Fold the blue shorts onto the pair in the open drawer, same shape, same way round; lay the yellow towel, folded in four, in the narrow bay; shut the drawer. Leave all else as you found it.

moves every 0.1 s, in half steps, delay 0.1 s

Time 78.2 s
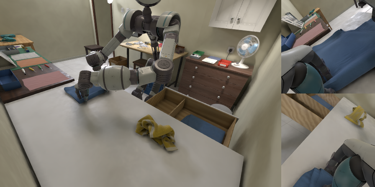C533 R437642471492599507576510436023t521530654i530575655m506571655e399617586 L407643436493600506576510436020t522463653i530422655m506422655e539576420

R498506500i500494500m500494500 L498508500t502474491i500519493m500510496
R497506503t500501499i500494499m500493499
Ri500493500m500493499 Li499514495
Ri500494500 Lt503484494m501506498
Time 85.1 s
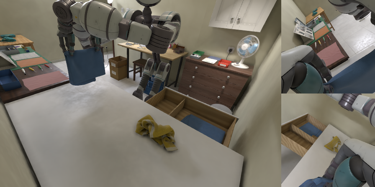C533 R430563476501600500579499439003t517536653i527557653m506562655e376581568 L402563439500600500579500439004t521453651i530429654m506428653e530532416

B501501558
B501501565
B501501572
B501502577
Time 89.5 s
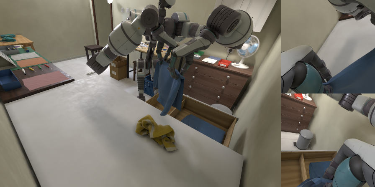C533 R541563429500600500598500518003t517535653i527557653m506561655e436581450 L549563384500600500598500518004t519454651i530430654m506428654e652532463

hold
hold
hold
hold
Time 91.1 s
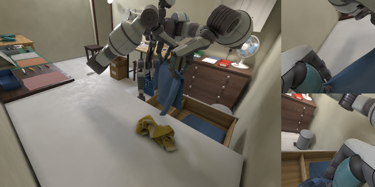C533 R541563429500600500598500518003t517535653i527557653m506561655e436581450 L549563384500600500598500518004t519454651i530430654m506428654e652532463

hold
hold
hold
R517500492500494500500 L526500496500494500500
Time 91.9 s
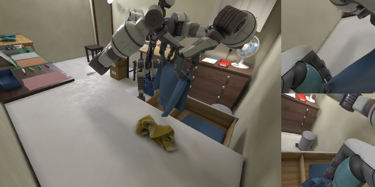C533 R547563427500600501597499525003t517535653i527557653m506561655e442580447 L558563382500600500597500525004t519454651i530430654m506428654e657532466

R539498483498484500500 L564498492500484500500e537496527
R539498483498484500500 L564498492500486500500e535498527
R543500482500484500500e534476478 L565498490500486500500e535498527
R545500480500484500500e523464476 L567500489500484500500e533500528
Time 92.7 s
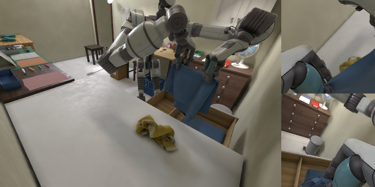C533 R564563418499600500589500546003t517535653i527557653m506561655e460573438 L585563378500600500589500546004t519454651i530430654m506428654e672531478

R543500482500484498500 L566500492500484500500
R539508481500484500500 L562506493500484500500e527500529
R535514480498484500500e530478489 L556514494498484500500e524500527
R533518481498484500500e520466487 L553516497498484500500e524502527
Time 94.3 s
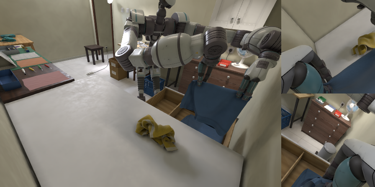C533 R590581404500600500564500577003t517535653i527557653m506561655e486564431 L625581374500600500565500576004t519454651i530431654m506428654e688538495

R500560502 L502560500
R500558502 L502558500e501518506
R500556502 L500554500
R498534500 L498532500
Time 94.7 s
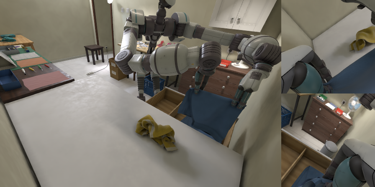C533 R590594404500600500564500577003t517535653i527557653m506561655e485570434 L625594374500600500565500576004t519454651i530431654m506428654e688543496

R498512500 L498514502
hold
hold
L500498500
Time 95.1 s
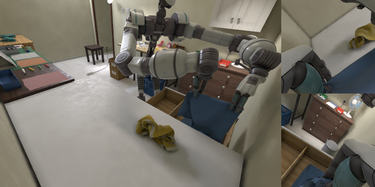C533 R590598404500600500564500577003t517535653i527557653m506561655e485573434 L625598374500600500565500576004t519454651i530431654m506428654e688545496

hold
hold
hold
hold
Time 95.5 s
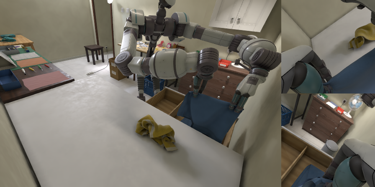C533 R590598404500600500564500577003t517535653i527557653m506561655e485573434 L625598374500600500565500576004t519454651i530431654m506428654e688545496

hold
hold
R495518495 L497518495
R492538490 L492538490
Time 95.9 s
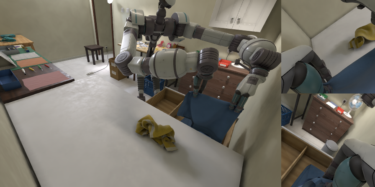C533 R590598404500600500564500577003t517535653i527557653m506561655e485573434 L625598374500600500565500576004t519454651i530431654m506428654e688545496

R489550486e491514506 L489550486
R489548486 L488548484
R487546487 L489546486
R488548490 L490546490
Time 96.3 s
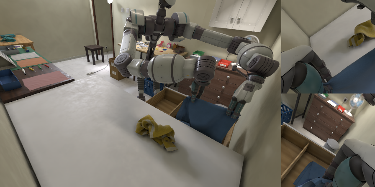C533 R588607401500600500564500577003t517535653i527557653m506561655e483575435 L623607371500600500565500576004t519454651i530431654m506428654e685549494

R495540497 L497538497
R503534505 L505536503e501508504
R508530508 L508530507
R508530510 L508530510
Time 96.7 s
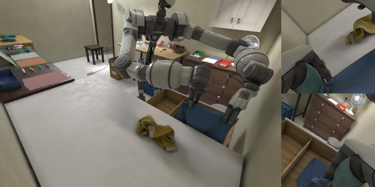C533 R587616400500600500564500577003t517535653i527557653m506561655e483579437 L622616370500600500565500576004t519454651i530431654m506428654e683552492

R512534518 L514534517
R518534525 L520534524
R523534528 L523534528
R523534528 L524534527
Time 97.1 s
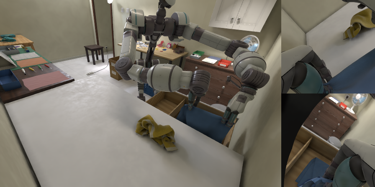C533 R590623403500600500564500577003t517535653i527557653m506561655e484583439 L625623374500600500564500576004t519454651i530431654m506428654e685555496

R523536528e508516507 L524536527
R523536528 L522536526
R523534528 L523538528
R521534528 L523536528e513504524
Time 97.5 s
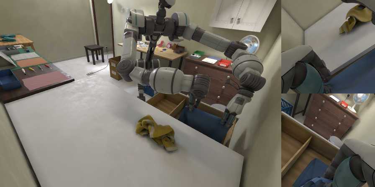C533 R595630409500600500564500577003t517535653i527557653m506561655e486587441 L630630379500600500564500576004t519454651i530431654m506428654e688558501

R521534528 L523534528
R523534528 L523534528
R523538528 L522536526
R522536526 L524534525
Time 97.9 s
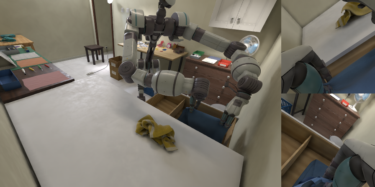C533 R599638415500600500564500577003t517535653i527557653m506561655e488591443 L634638385500600500564500576004t519454651i530431654m506428654e691560507

R523536528 L524536527
R521536528 L523536528
R523534528 L522536526
R523534528 L524534525
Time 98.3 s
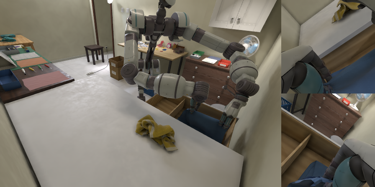C533 R604645420500600500564500577003t517535653i527557653m506561655e491596446 L639645391500600500564500576004t519454651i530431654m506428654e693563512

R523534528 L524534527
R521536528 L524536527e509504521
R523536528 L524536527
R522534526 L522534526
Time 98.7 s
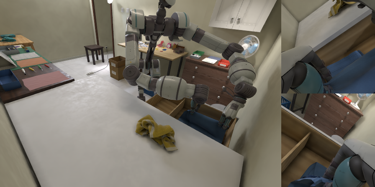C533 R609653426500600500564500577003t517535653i527557653m506561655e495599449 L644653396500600500565500576004t519454651i530431654m506428654e695564517

R514522515 L514522517
hold
hold
R498500500
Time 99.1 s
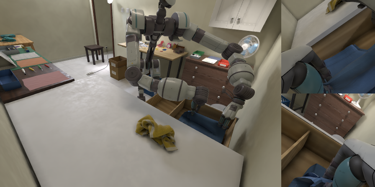C533 R612657429500600500564500577003t517535653i527557653m506561655e497602451 L647657400499600500564500577004t519454651i530431654m506428654e696566520

hold
hold
hold
R506508507e502500498 L505508505
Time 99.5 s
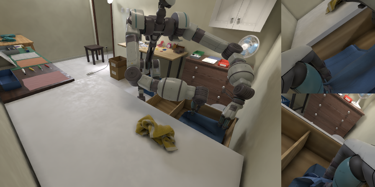C533 R612657429500600500564500577003t517535653i527557653m506561655e497602451 L647657400500600500564500576004t519454651i530431654m506428654e696566520

R509516514 L511516512
R512520518 L516522517
R514518515 L516518515
R514520515 L516520515
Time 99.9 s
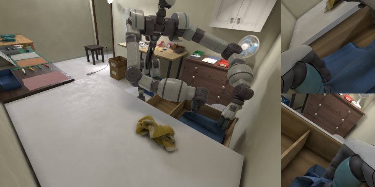C533 R613660432500600500564500577003t517535653i527557653m506561655e498603451 L649660402500600500565500576004t519454651i530431654m506428654e697567521

R514522517 L514520515
R514520517 L514522515
R514520517 L514520515
R514522517 L516524517
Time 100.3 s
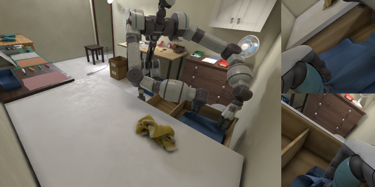C533 R617664435500600500564500577003t517535653i527557653m506561655e500605453 L651664405500600500564500577004t519454651i530431654m506428654e697568524

R515526519 L517526521
R517528521 L519528522e505500513
R517526521 L518524518500500498500
R509516514 L511514512
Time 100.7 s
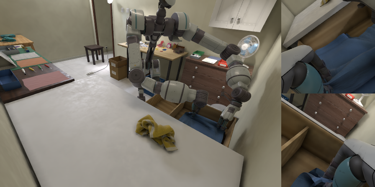C533 R620669439500600500564500577003t517535653i527557653m506561655e503607455 L655669409499600500564500577004t519454651i530431654m506428654e698569527

hold
L500500500
hold
Rt506529491i501487494m501491495
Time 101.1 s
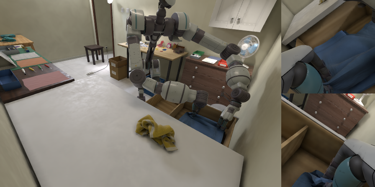C533 R621671441500600500564500577003t517535653i527557653m506561655e504608456 L656671411500600500564500576004t519454651i530431654m506428654e699569528

R500500500t506521494i502496498m501499497 Lt504488496i500508497m500503498
R500498500t504507498i501514502m500511499 L502498500t503504500i500494500m500493500
R500496500t503496500i500526502m500517500 L502496500t502515502i500485501m500486501
R500496500t503492501i499522501m500520500 L500496500t501517502i500484501m500486501
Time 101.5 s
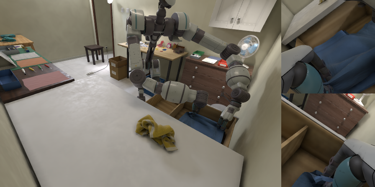C533 R621671441500600500564500577006t518538652i531562654m506566654e504608456 L657671411500600500564500577006t520454651i530429654m506426654e699569528

Rt502490501i499518499m500515500 L498496502t500515501i500488500
R502496502t501496500i499507499m500507500 L500496502t500505501i500496500m500498500
Ri500502500
R502496502 L502498502t500498500i500501500
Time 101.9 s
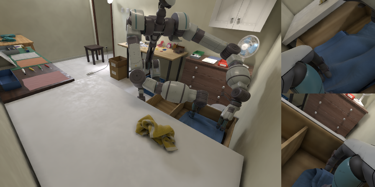C533 R621671441500600500564500577036t522530653i530586654m506586654e504608456 L657670412500600500564500577038t521472653i530413654m506413655e699568529

R500496502i500499500m500499500 L502498502
Ri500499500 L500496502
R500496502 L500496502
L502496502
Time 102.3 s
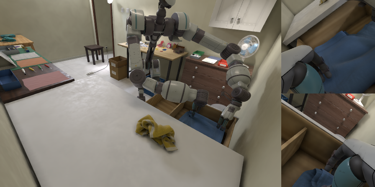C533 R622670442500600500564500577035t522530653i530585655m506585654e504608456 L657670412500600500564500577036t522470653i530414655m506414655e699568529

R502498502t500504500i500497500m500499500 L502498502
Rt500501500i501500500m500500501
Ri500501500m500501500
hold
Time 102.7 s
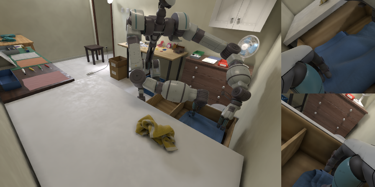C533 R622669442500600500564500577032t522532653i530584655m506585655e504608456 L657669412500600500564500577036t522470653i530414655m506414655e699568529

hold
hold
R500500498m500499500
L500502498
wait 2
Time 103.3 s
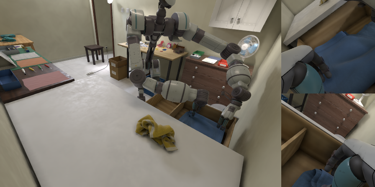C533 R622669442500600500564500577034t522531653i530585655m506585654e504608456 L657669412500600500564500577036t522470653i530414655m506414655e699568529

hold
R498480498 L498478498
R497458497 L497456497
R497444495e492476481 L497442497
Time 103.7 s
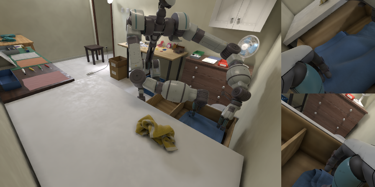C533 R622668442500600500564500577034t522531653i530586655m506585654e504608456 L657669412500600500564500577036t522470653i530414655m506414655e699567529

R496448499 L496448499
R497448497 L495448497
R495448495500502500500 L497448495
R480438492500510500500 L496440493
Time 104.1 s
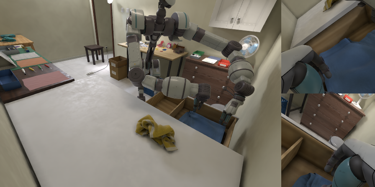C533 R621657441500600500564500576034t522531653i530585655m506585654e502603453 L656657411500600500564500576036t522470653i530414655m506414655e701563531

R461430490502518500500 L492436492e508472500
R448424487502522500500 L490430490e508470498
R446424487500524502500 L490432490e505474497
R450424486500524502500 L492434490
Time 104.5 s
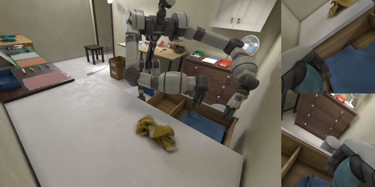C533 R614643439500600500572500569034t522531653i530586655m506585654e492601449 L655644409500600500564500576036t522470653i530414655m506414655e703557531

R453426490502524500500 L494434489500500502500
R452428488502524500500e438478489 L492434490
R450426488500524500500 L492430490
R450424486500524500500 L490430490
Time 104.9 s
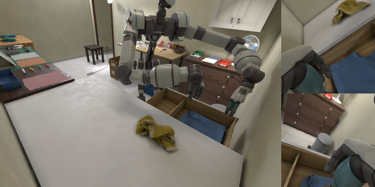C533 R604627437500600500583500555034t522531653i530586655m506585654e479597447 L653630407500600500564500577036t522470653i530414655m506414655e704553531

R448426489502524502500 L492432490
R450424486502524502500 L492434490e502474491
R454430488500522500500 L492438492
R472456492500514500500 L495460495
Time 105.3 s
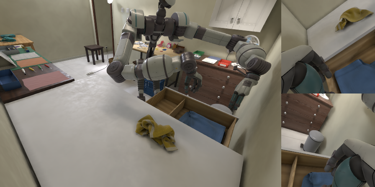C533 R593611434500600500592500540034t522531653i530586655m506585654e467592445 L651616405500600500564500577036t522470653i530414655m506414655e704549530

hold
R500500500
R502502500
hold
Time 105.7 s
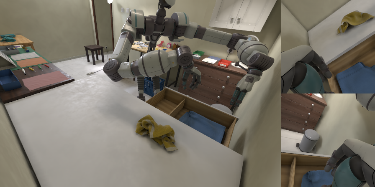C533 R589605433500600500594500534034t522531653i530586655m506585654e464590445 L651611405500600500564500576036t522470653i530414655m506414655e704547529

hold
L498498500
hold
hold
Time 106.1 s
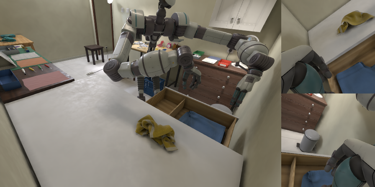C533 R589605433500600500594500534034t522531653i530586655m506585654e464590445 L651611405500600500564500576036t522470653i530414655m506414655e704547529

hold
R470500494500514500500 L475496481
R438500487500528500500 L448492460
R420500483500536500500 L432490450
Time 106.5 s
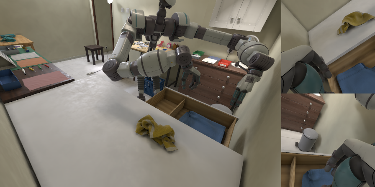C533 R586605433500600500596500528034t522531653i530586655m506585654e462590445 L648610402500600500564500576036t522470653i530414655m506414655e704547528

R420500483500536500500 L433492449
R425500486500536500500 L438492452
R428500487500536500500 L441492454e471500441
R427500485500536500500 L441492454e471496443
